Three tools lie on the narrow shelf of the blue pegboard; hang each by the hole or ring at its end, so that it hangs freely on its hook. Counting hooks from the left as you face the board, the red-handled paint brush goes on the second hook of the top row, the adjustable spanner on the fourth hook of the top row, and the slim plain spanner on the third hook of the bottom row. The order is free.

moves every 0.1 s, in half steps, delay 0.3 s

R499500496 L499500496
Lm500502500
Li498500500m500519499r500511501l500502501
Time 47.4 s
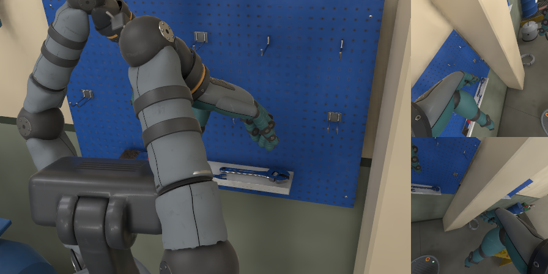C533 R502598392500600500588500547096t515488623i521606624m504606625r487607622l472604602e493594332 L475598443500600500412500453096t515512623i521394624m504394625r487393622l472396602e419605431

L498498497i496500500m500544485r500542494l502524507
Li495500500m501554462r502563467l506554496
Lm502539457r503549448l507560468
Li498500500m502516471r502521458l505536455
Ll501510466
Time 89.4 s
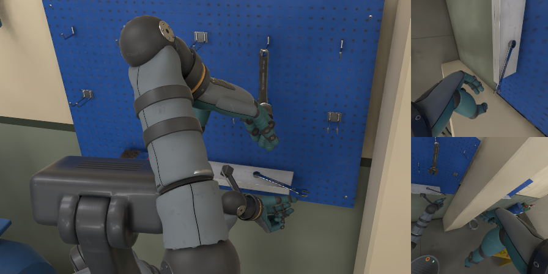C533 R502598392500600500588500547096t515488623i521606624m504606625r487607622l472604602e493593332 L544708483592510537521406472028t515475624i523432625m507432625r490460566l479461560e464718422

L507504507482480481500
L505502506484480485500
L504500505489484488500
L502498503491490491500
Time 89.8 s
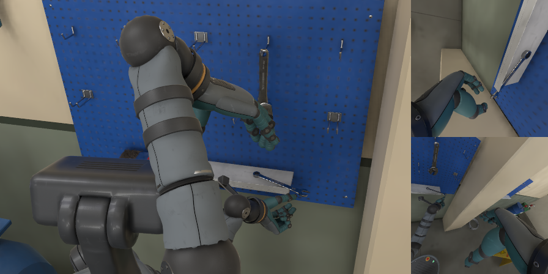C533 R502598392500600500588500547096t515488623i521606624m504606625r487607622l472604602e493593332 L545710486585503552510401489028t515475624i523432625m507432625r490460566l479461560e469718417

L502498499
hold
hold
hold
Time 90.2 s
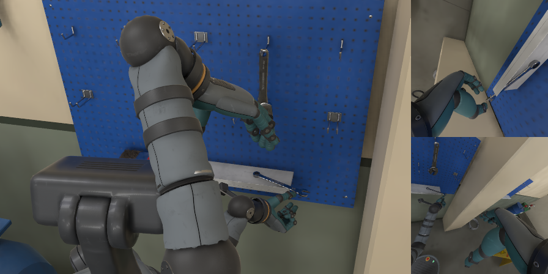C533 R502598392500600500588500547096t515488623i521606624m504606625r487607622l472604602e493593332 L546710488579500561501400499028t515475624i523432625m507432625r490460566l479461560e473717414

hold
L503498508
L507498517
L509498523
L512498526
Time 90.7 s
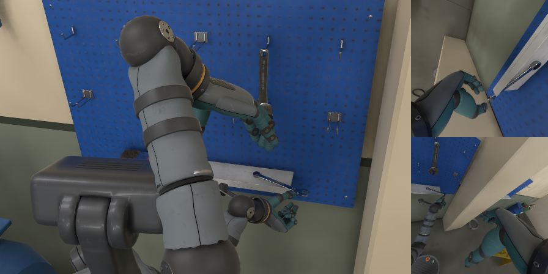C533 R502598392500600500588500547096t515488623i521606624m504606625r487607622l472604602e493593332 L546710489578500562500400500028t515475624i523432625m507432625r490460566l479461560e473717414

L509498523
L505496521
L503498518
L504498512
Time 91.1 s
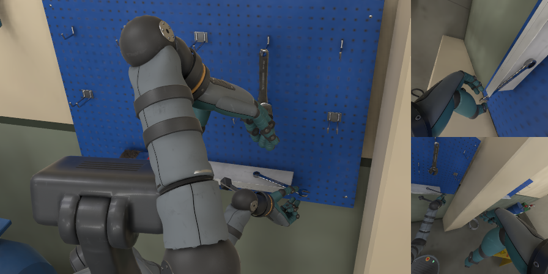C533 R502598392500600500588500547096t515488623i521606624m504606625r487607622l472604602e493593332 L549710494578500562500400500028t515475624i523432625m507432625r490460566l479461560e475714418

L501498504
hold
hold
Lt500497500i500502500m500502500
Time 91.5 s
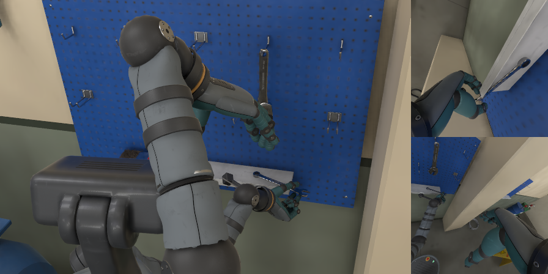C533 R502598392500600500588500547096t515488623i521606624m504606625r487607622l472604602e493593332 L550710499578500562500400500028t515475624i523432625m507432625r490460566l479461560e476712421

Lt500495500i500504500m500505500
Lt500495500
Lt500495500i500504500m500505500
Lt500496500i500504500m500505500
Lt500496500i500504500m500505500
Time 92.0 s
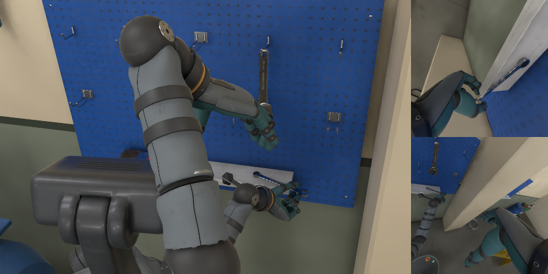C533 R502598392500600500588500547096t515488623i521606624m504606625r487607622l472604602e493593332 L550710499578500562500400500023t515472624i523434625m507434625r490460566l479461560e476712421

Lt500496500i500504500m500505500
Lt500496500i500504500m500505500
Lt500496500i500504500m500505500
Lt500495500i500505500m499500500
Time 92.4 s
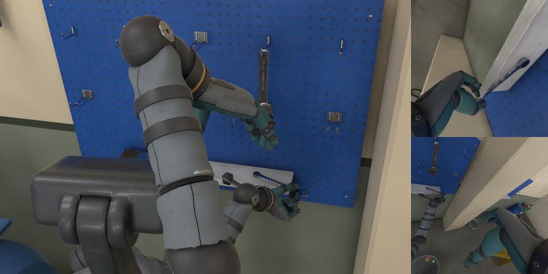C533 R502598392500600500588500547096t515488623i521606624m504606625r487607622l472604602e493593332 L550710499578500562500400500011t515466624i523439625m507441625r490460566l479461560e476712421

Lt500495500i500505500m500499500
Lt500501500i500505500
Lt501494497i499503498m500506497l500500499
Lt501487495i498506497m499508497r500500497l500500497
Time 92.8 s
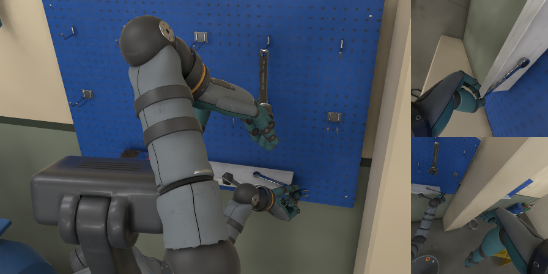C533 R502598392500600500588500547096t515488623i521606624m504606625r487607622l472604602e493593332 L550710499578500562500400500003t515462625i524444626m506443626r490460566l479461560e476712421

hold
Lt502486495i499506497m499507497r500500497l501500497
Lr500500497l501499497
hold
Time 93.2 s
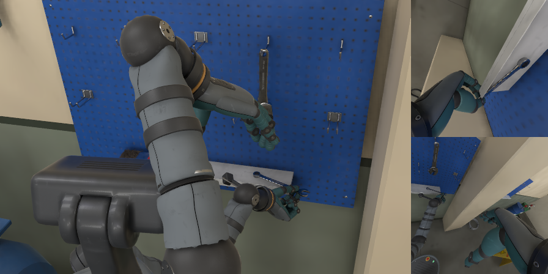C533 R502598392500600500588500547096t515488623i521606624m504606625r487607622l472604602e493593332 L550710499578500562500400500000t515460624i523445625m506445625r490460564l479461558e476712421

Lm500508497r500500497l500500498
Lt502486495i499507498r500500497l500500498
L500498497m500508496l500500498
L505494494t502485495r499499498l500499498
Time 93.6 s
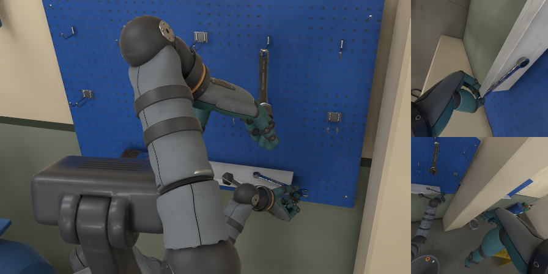C533 R502598392500600500588500547096t515488623i521606624m504606625r487607622l472604602e493593331 L550710499578500562500400500000t515460624i523445625m506445625r491460561l479460555e476712421

L512488489t502484494e507494503
L515484487m499508496l500499499e510492503
L513482488i498508497r500499499l500499499e511490502
L510478490t501483493m499509495e512490503
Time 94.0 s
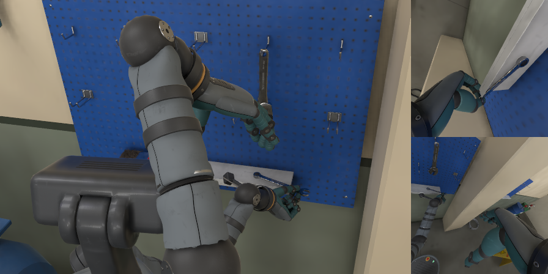C533 R502598392500600500588500547096t515488623i521606624m504606625r487607622l472604602e493593331 L551710498578500562500400500000t515460624i524445625m507445625r490460558l479460552e477712421

L504472492t501482492i498510496r500498499l500499499
L499464491m499509496
L495458489t501482493
L492456489i497510496
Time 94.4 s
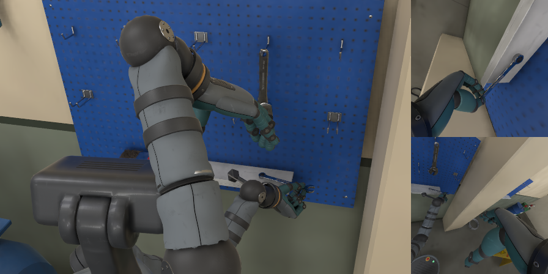C533 R502598392500600500588500547096t515488623i521606624m504606625r487607622l472604602e493593331 L554705497578500562500400500000t516460624i524445625m506445625r490459557l478459551e479710422

L490458490
L491466491
L494476492
L496488495
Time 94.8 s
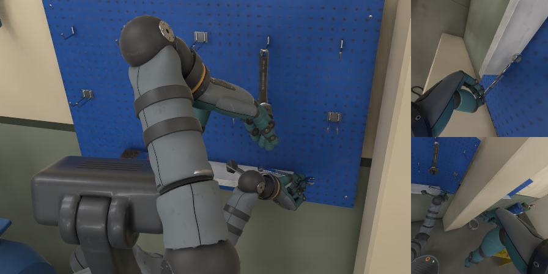C533 R502598392500600500588500547096t515488623i521606624m504606625r487607622l472604602e492593332 L553697495578500562500400500000t516460624i524445625m506446625r490457556l478458551e481708423

L498494497
hold
hold
hold
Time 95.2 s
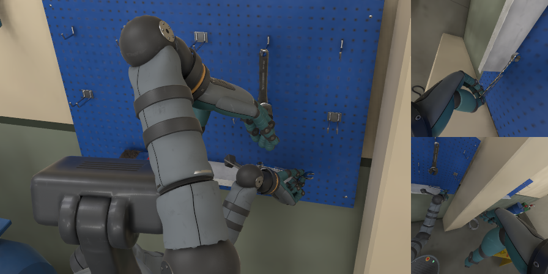C533 R502598392500600500588500547096t515488623i521606624m504606625r487607622l472604602e493593332 L552693494578500562500400500000t516460624i523445625m506446625r490457556l478458551e483707423

L494498492504504499500
L486496488509510499500
L475496483513516501500
L469494478517520500500e460526507
L463490473520524500500e451528508
L458486469520528500500e449526508
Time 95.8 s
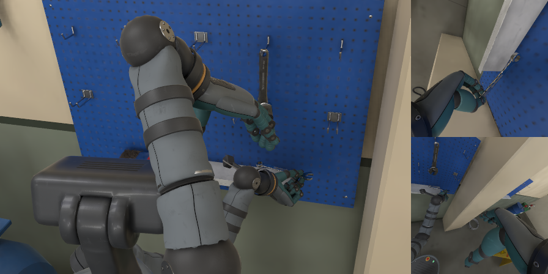C533 R502598392500600500588500547096t515488623i521606624m504606625r487607622l472604602e493593332 L550692493581498559500400497000t516460624i523445625m506446625r490457556l478458551e481708423

L452480468523528501500
L448476466523528501500
L443470465522528504500
L438462466522528504500
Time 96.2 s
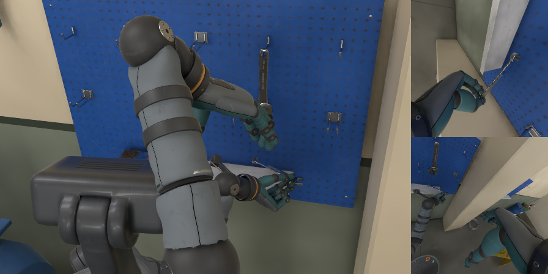C533 R502598392500600500588500547096t515488623i521606624m504606625r487607622l472604602e493593332 L543690487590491543498401484000t516460624i523445625m506446625r490457556l478458551e471715424

L432454468524528505500t500483493i498511495
L429448470522528506500e456488544
L433444479521526509500e461476555
L441446491520524510500e460464564
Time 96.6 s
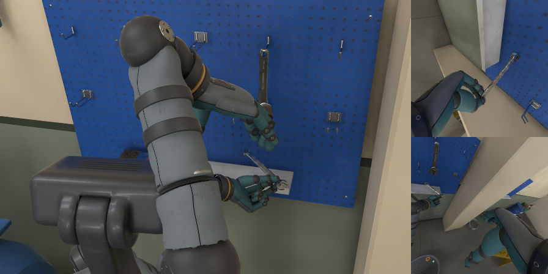C533 R502598392500600500588500547096t515488623i521606624m504606625r487607622l472604602e493593332 L531684479597488521495406468000t516460624i523445625m506446625r490457556l478458551e459718427

L456452507515522511500e455456567
L472462520513520511500e457452560
L484474522510516507500e467460543
L492484516505510504500e477474526
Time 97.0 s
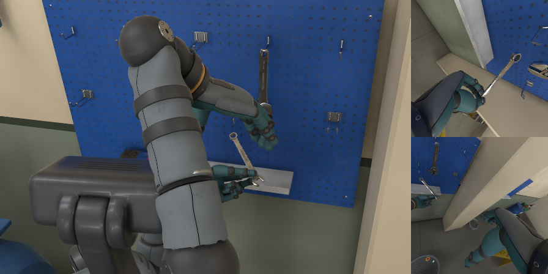C533 R502598392500600500588500547096t515488623i521606624m504606625r487607622l472604602e493593332 L516673474600493499494412454000t515460624i523445625m506446625r490457556l478458551e450713438

L497490507503504500500e488486514
Le496496505
L498498497
hold
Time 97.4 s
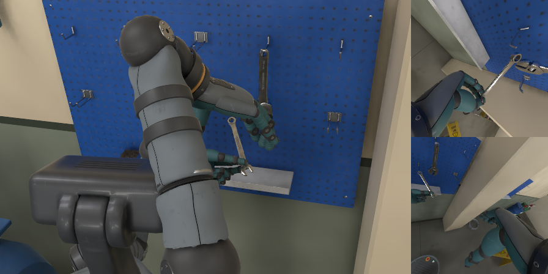C533 R502598393500600500588500547096t515488623i521606624m504606625r487607622l472604602e493593331 L512667478599500487493415449000t515460624i523445625m506446625r490457556l478458551e442704448

hold
hold
hold
L498498504499502506500
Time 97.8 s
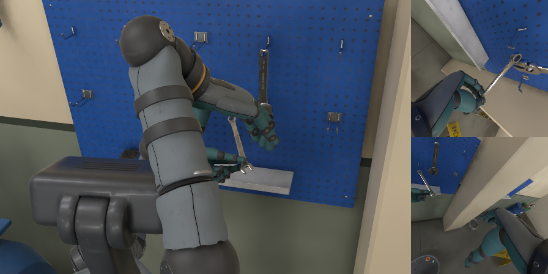C533 R502598392500600500588500547096t515488623i521606624m504606625r487607622l472604602e493594332 L512667478599500487493415448000t515460624i523445625m506446625r490457556l478458551e441704448

L496498515497504510500e484476519
L496498518496506508500e478472521
L495502516496504508500e481476518
L497506512e490488510
L500508507
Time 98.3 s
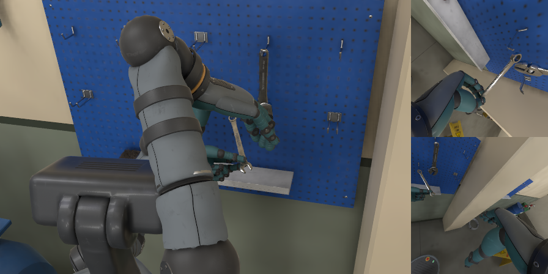C533 R502598392500600500588500547096t515488623i521606624m504606625r487607622l472604602e493593331 L512667480599503485495414449000t515460624i523445625m506446625r490457556l478458551e440701450

L501510502500500500500
L501512502
L500512503
L500510503
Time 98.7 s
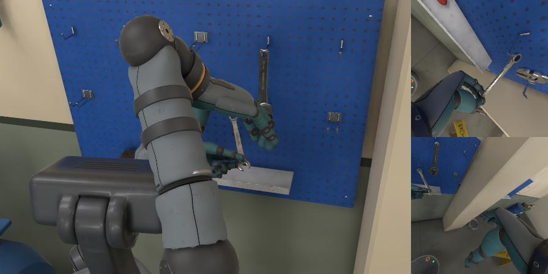C533 R502598392500600500588500547096t515488623i521606624m504606625r487607622l472604602e493594332 L511669484598507483497413451000t515460624i523445625m506446625r490457556l478458551e437699453

Lt499483493
L499500496
hold
hold
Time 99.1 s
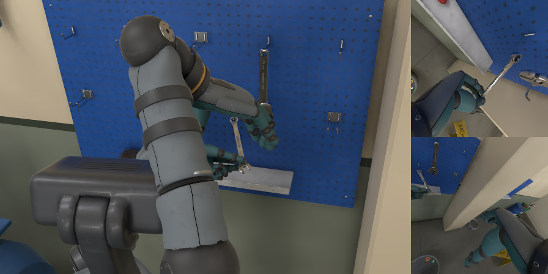C533 R502598392500600500588500547096t515488623i521606624m504606625r487607622l472604602e493594332 L512671485598507483497413451000t515460624i523445625m506446625r490457556l478458551e437700451

L494508502510506500500
L490518507519512499500
L489526513525516497500
L487528517529516496500
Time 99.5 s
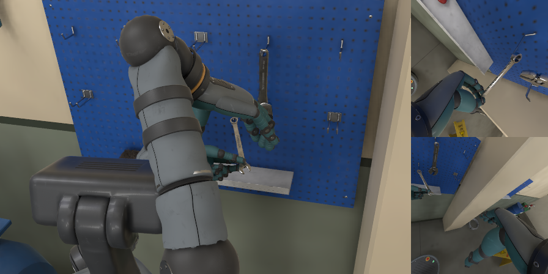C533 R502598392500600500588500547096t515488623i521606624m504606625r487607622l472604602e493594332 L512672485598507483497413451000t515460624i523445625m506446625r490457556l478458551e437700451

L491532519532510497500
L496534522535504497500
L500530524535502497500
L499528526535502497500
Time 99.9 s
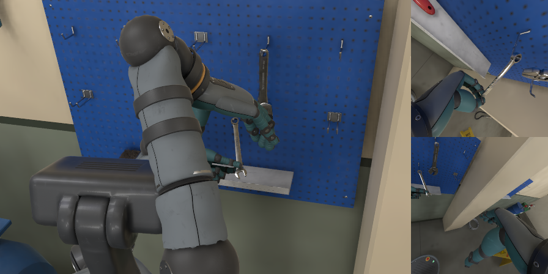C533 R502598392500600500588500547096t515488623i521606624m504606625r487607622l472604602e493594332 L509677488596509474490423437000t515460624i523445625m506446625r490457556l478458551e434704448

L498526528536502499500
L499522530536502499500
L501520529534498500500
L502518530534496500500
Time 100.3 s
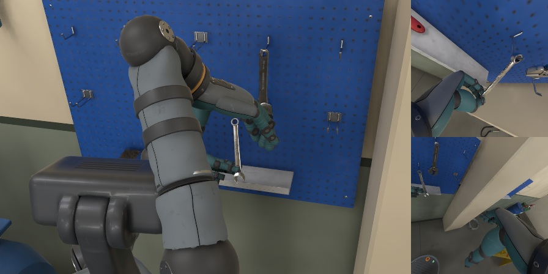C533 R502598392500600500588500547096t515488623i521606624m504606625r487607622l472604602e493594331 L509685494595514474486442420000t515460624i523445625m506446625r490457556l478458551e432709443

L503514532534494500500
L503512535534492500500
L503508535533490501500
L502506533531486502500
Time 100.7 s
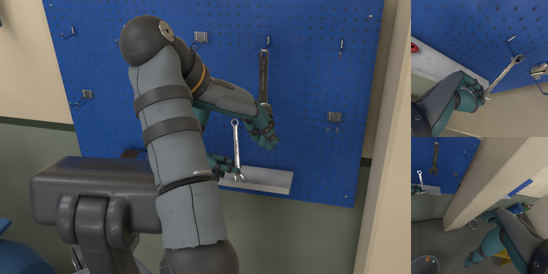C533 R502598392500600500588500547096t515488623i521606624m504606625r487607622l472604602e493594332 L509690502595521478486466407000t515460624i523445625m506446625r490457556l478458551e432711440

L502504533525486504500
L502502533521488505500
L501502529515488504500
L499502523512490503500
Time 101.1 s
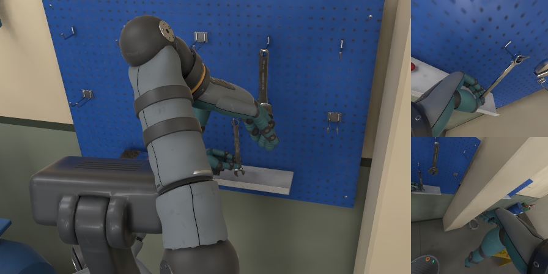C533 R502598392500600500588500547096t515488623i521606624m504606625r487607622l472604602e493594332 L510693511596526492494490401000t515460624i523445625m506446625r490457556l478458551e434712439

L500500510
hold
hold
Lt500487495i498508497m500507496
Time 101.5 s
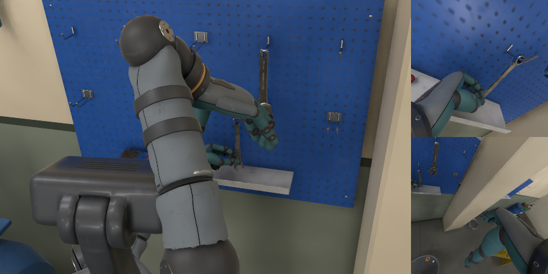C533 R502598392500600500588500547096t515488623i521606624m504606625r487607622l472604602e493594332 L511694518595530503502503400000t514460624i523446625m506446625r490457556l478458551e436712439

Lt500496499i499503499m500502499
Lt500501500i500499500m500499500
Lt500501500i500499500
Lt500501500i500498500m500498500
Lt500502500i500497500m500498500
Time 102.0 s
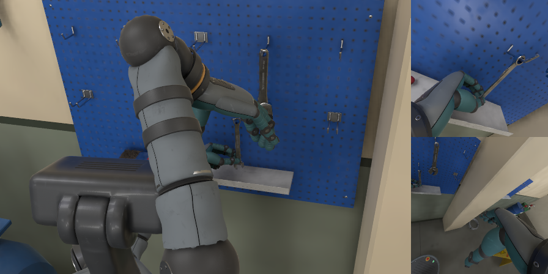C533 R502598392500600500588500547096t515488623i521606624m504606625r487607622l472604602e493594331 L511694519595530504503503400000t514460624i523446625m506445625r490457556l478458551e436712440

Lt500506500i500494500m500494500r500501501l500501501
Lt501511500i501489500m500489500r500503503
Lt501510500r500502506l501502505
Ll501501503
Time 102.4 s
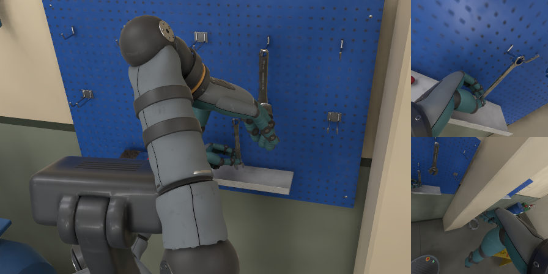C533 R502598392500600500588500547096t515488623i521606624m504606625r487607622l472604602e493594331 L511694519595530504503503400005t514463624i523443625m506443626r490457556l478458551e436712440

Lr500500503l501501505
Lr500500502l500501504
L496496498r500500502l500501504
L486492501r500500502l500500502
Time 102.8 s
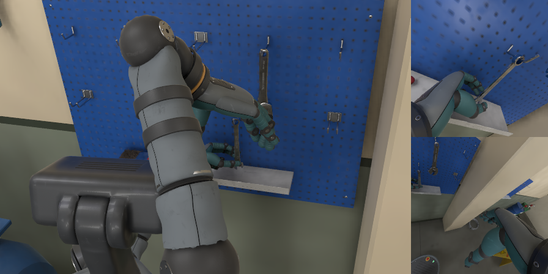C533 R502598392500600500588500547096t515488623i521606624m504606625r487607622l472604602e493594332 L511694519595530504503503400026t515474624i524432625m506432626r490460561l479460555e436712440

L472488503r500500502
L459482505r500500502
L449478508501500502500
L449482508504502512500
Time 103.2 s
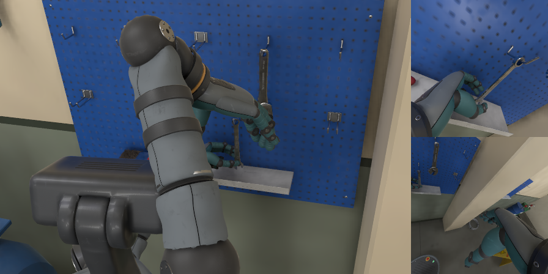C533 R502598392500600500588500547096t515488623i521606624m504606625r487607622l472604602e493594332 L509694519595530504503503400028t515475624i524432625m506432626r490460564l478461559e436712440

L455488506505506524500
L461490504507506530500
L464494501507506534500t500503500i500497501m500497500
L464496499509506536500t500505500i500495501m500495500
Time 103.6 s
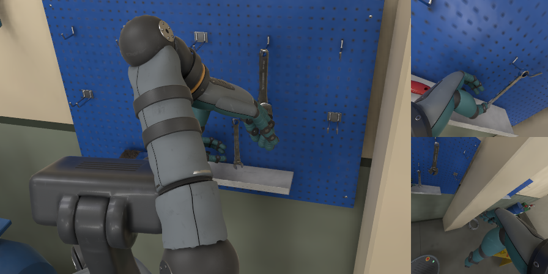C533 R502598392500600500588500547096t515488623i521606624m504606625r487607622l472604602e493594332 L499690521594534504502505400028t515475624i524432625m506432626r490460566l478461559e429709442

L461494501509506536500t500502500i500498500m500498500
L458494503509506536500t500506500i500494500m500494500
L455496503509504536500
L454496504510504535500
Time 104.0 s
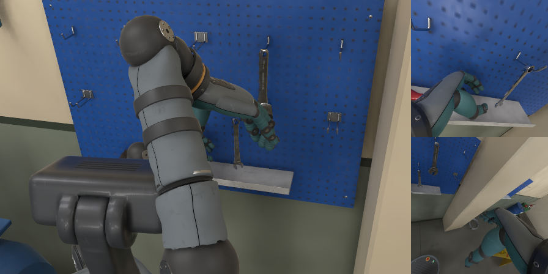C533 R502598392500600500588500547096t515488623i521606624m504606625r487607622l472604602e493594331 L490690522583556502496509401033t515477624i524429626m506429626r490460566l478461559e422702446

L455496506510506535500
L454498508510504535500
L454502511509504536500
L452506515509504536500
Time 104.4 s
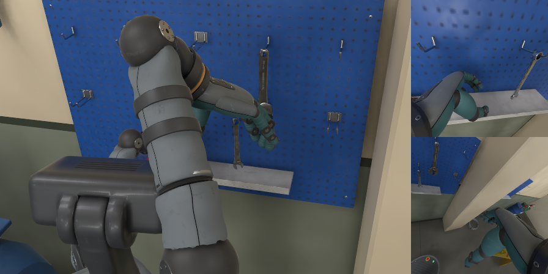C533 R502598392500600500588500547096t515488623i521606624m504606625r487607622l472604602e493594331 L481690524567574503490513401043t515482624i524424626m506424626r490460566l478461559e416694450

L453508517510504535500
L455514520510502535500
L458520523509502533500
L463526527509504533500
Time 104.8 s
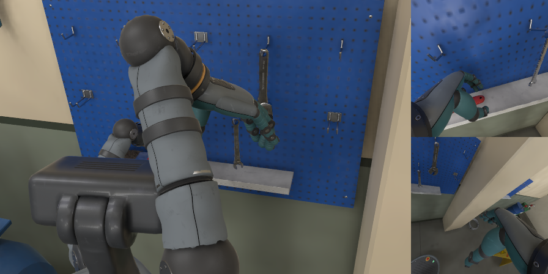C533 R502598392500600500588500547096t515488623i521606624m504606625r487607622l472604602e493594331 L468692527542591507481516403045t515483624i524423626m506423626r490460566l478461559e413687452

L469530529508504531500
L479524522506502523500
L488516514505500514500
L494508505503500508500
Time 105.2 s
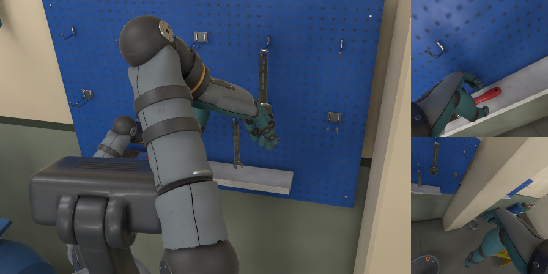C533 R502598392500600500588500547096t515488623i521606624m504606625r487607622l472604602e493594331 L458697533517598512474516405045t515483624i524423626m506423626r490460566l478461559e411683453

L496500498
hold
hold
hold
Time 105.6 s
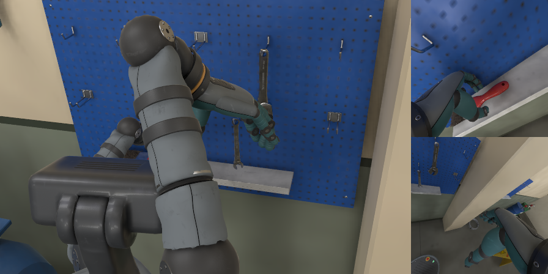C533 R502598392500600500588500547096t515488623i521606624m504606625r487607622l472604602e493594331 L455701537505599515471516406044t515483624i524423626m506424626r490460566l478461559e411680454

hold
L503508500497500500500
L504518502496500501500
L501522502m500497499
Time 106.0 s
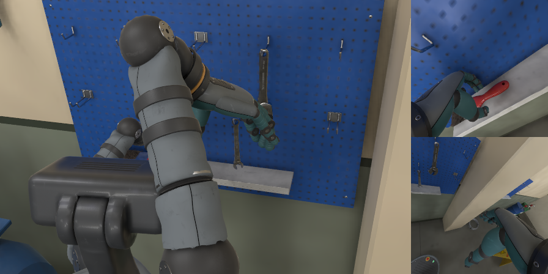C533 R502598392500600500588500547096t515488623i521606624m504606625r487607622l472604602e493594332 L454701537504599515471516406044t515483624i524423626m507424626r490460566l478461559e411680454

L501522502t500498500i500502500m500498499
L501520502496500501500
L502514503494500502500t500497500i500503500m500501501
L502508503490500503500t500496500m500500501
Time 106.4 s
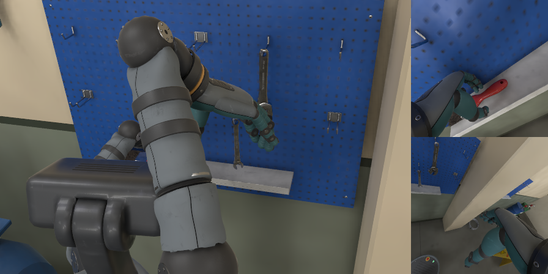C533 R502598392500600500588500547096t515488623i521606624m504606625r487607622l472604602e493594332 L455704537504599515471515405043t515483624i524423626m506426625r490460566l478461559e411680454

L504506502485500503500t501492499i499504499m500501500r500499498l501500499
L503504500485500503500t501492499i499504499m500501499r500500497l501500498e506460515
L503506500485500506500t500492498i500505499m500501499r500500497l500500497
L501506502486502505500t500493499i500505500m500501500r500500497
